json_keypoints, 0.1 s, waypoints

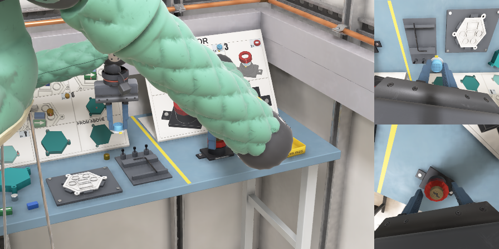R 818 -284 47, 0 0 -100, 100 -6 0, 72. L 656 -53 132, 0 0 -100, -46 89 0, 27. Base. Camera -679 -692 798, 86 29 -41, 31 -95 -1
{"right": {"points": [818.1, -284.4, 166.8, 772.0, -281.3, 46.8, 863.8, -287.0, 46.7]}, "left": {"points": [656.2, -53.7, 251.6, 645.6, -32.6, 131.7, 666.9, -74.1, 131.5]}, "base": [0.0, 0.0, 0.000]}

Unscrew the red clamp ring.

{"right": {"points": [818.0, -284.4, 167.1, 772.0, -281.1, 47.2, 863.8, -286.8, 47.0]}, "left": {"points": [656.2, -53.3, 251.5, 646.8, -34.2, 131.6, 665.6, -71.8, 131.5]}}
